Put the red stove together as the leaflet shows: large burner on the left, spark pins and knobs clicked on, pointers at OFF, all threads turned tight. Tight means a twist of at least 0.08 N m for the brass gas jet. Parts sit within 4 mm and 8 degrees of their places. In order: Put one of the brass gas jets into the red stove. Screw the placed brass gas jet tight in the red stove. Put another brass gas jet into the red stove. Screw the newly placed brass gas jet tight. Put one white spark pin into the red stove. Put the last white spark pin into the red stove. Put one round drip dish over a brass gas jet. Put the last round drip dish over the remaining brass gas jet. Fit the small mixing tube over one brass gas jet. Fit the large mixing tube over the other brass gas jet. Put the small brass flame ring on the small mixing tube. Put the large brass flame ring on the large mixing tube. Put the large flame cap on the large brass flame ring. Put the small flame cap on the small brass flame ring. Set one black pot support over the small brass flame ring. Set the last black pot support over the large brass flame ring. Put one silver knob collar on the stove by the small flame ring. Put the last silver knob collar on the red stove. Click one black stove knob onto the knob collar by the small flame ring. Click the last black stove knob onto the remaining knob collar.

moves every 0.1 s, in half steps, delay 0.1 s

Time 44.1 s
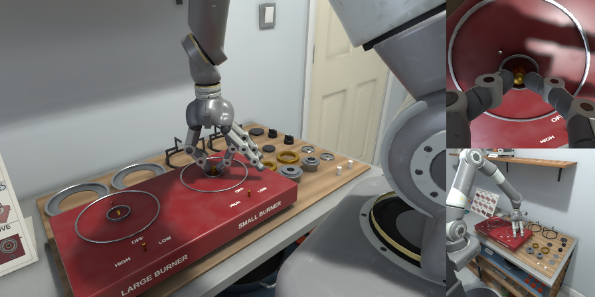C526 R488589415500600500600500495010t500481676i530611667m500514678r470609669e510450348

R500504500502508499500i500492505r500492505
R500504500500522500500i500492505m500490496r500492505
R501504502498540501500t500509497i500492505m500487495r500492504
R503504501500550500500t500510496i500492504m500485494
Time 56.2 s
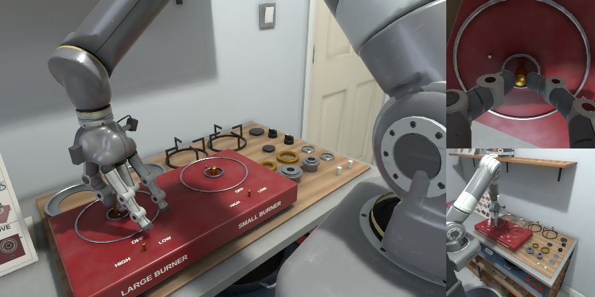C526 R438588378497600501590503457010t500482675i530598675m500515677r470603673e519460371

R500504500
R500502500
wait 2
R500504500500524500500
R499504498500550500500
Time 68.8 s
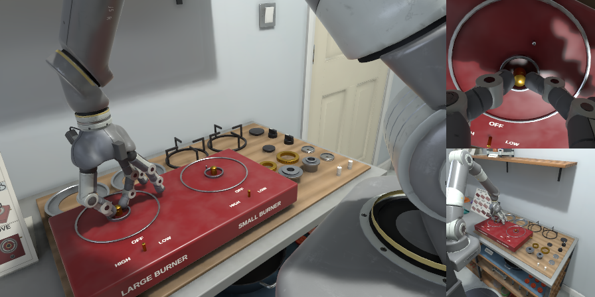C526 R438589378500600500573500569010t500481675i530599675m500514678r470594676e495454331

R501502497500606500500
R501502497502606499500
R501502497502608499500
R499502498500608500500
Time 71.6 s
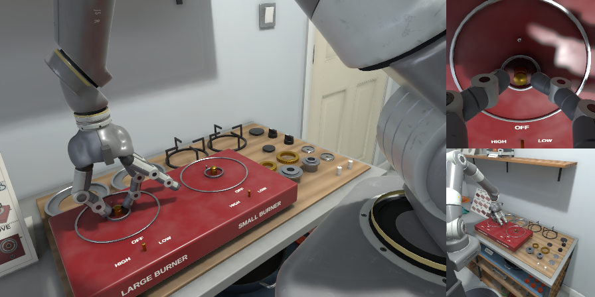C526 R438589378500600501572499570023t500476676i530618663m500522678r470623658e492455326

R500500500499394498500i500505496
R500500500498394501500i500504496
R500500500498394501500i500503497
R501498502500392500500
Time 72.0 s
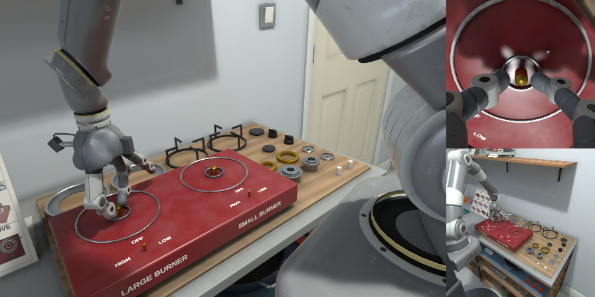C526 R438589378500600500497500600023t500476676i530623658m500522678r470624657e496453333

R498498501500392500500
R500500500499394498500
R500502500499394498500
R499500498500394500500
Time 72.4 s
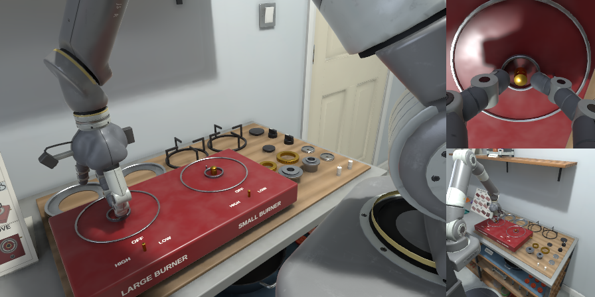C526 R438589378500600500424500564023t500476676i530624657m500522678r470624657e500453340

R500500500500394500500
R502500499500394500500
R500500500497394499500
R500500500499394498500
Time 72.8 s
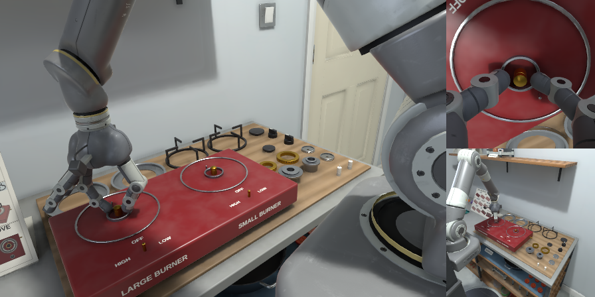C526 R438589378500600500401500487023t500476676i530624657m500522678r470624657e504453347

R500500500500394500500
R501500497500394500500
R502500499500394500500
R502500499500394500500
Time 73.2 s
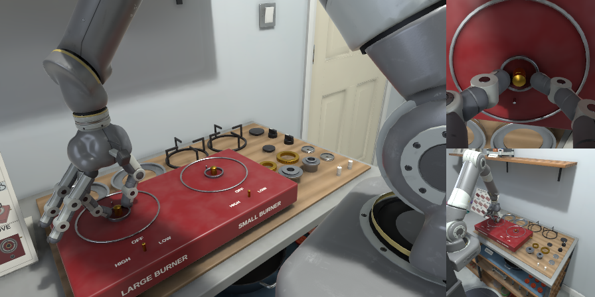C526 R438589378500600501442500418023t500476676i530624657m500522678r470624657e508454353

R502500499499394498500
R500500500499392498500
R501500502500394500500
R503502501500394500500
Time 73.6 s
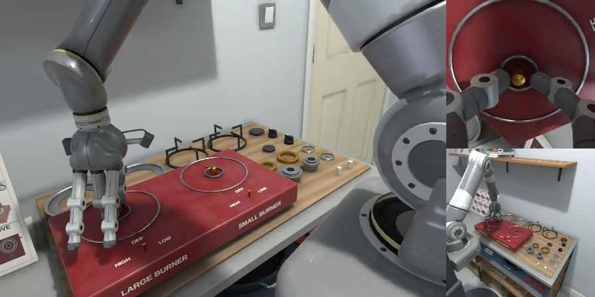C526 R438589378500600501522500402023t500476676i530624657m500522678r470624657e511456359

R502502499500396500500e520514537
R500500500500406500500
R501500502500418500500m500499500
R500500500500438500500t500504499i500498502m500493498r500498501
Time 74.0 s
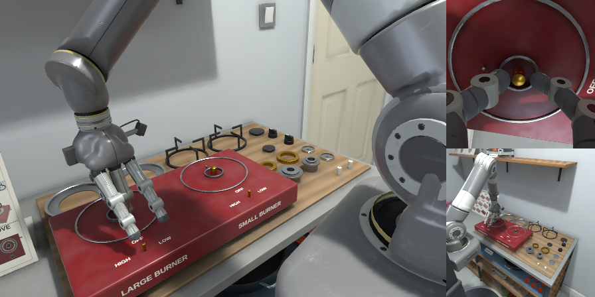C526 R438589378500600501582500442023t500476676i530624657m500521678r470624657e515458366

R500500500499456498500t500509497i500493506m500487495r500494505e514518531
R500500500499478498500t500513496m500482493r500493506
R499500503500494500500t500499501i500502498m500499502r500503498
Rt500501500i500504497m500499501r500503497
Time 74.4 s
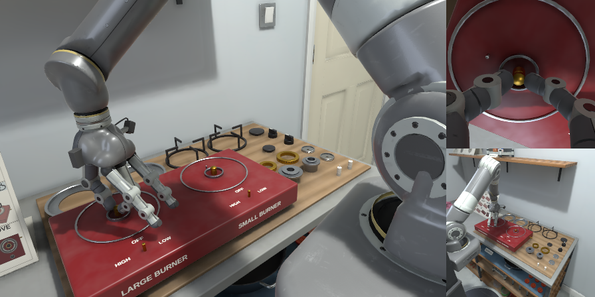C526 R438589378500600500592500461011t500480675i530619662m500514676r470620661e517461370

Rt500506498i500498501m500491497r500498501
Rt500512495i500492506m500482491r500493506
Ri500492506r500493506
Rt500513496i500492506m500481492r500495503
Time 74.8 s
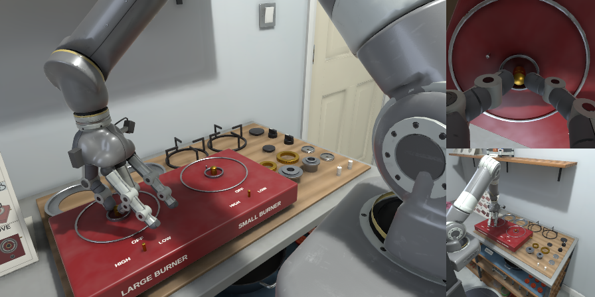C526 R438589378500600500592500460010t500481675i530616664m500514676r470615666e517461370

Rt500512496i500492505r500495503
Ri500492505r500495503
Ri500492505r500492505
R501500502500504500500i500492505r500492505
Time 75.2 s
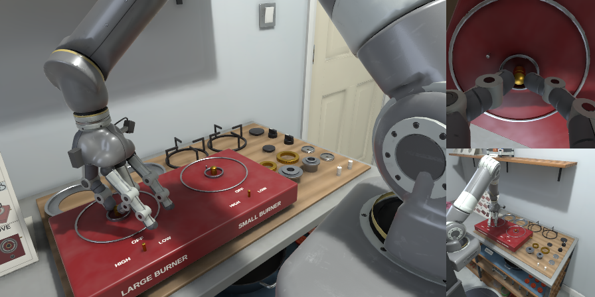C526 R438589378500600501592500460009t500481675i530607669m500514676r470608670e517461370

R500502500500524500500i500492505r500493504
R499504498500550500500i500491504r500495502
R499504498500576500500
R500504500500596500500i500494502r500496502
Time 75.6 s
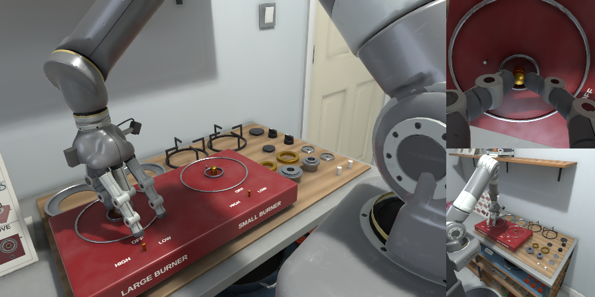C526 R438589378500600500572500431009t500481675i530597675m500514676r470600674e515459367

R500504500500606500500r500495502
R500504500500608500500
R500504500500608500500
R500504500500608500500
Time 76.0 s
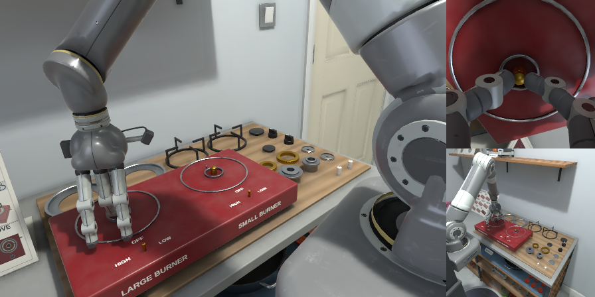C526 R438589378500600500499500400009t500481675i530594676m500514676r470595676e512457361

R500504500500606500500
R501504502500606500500
R503504501500608500500
R503504501500610500500
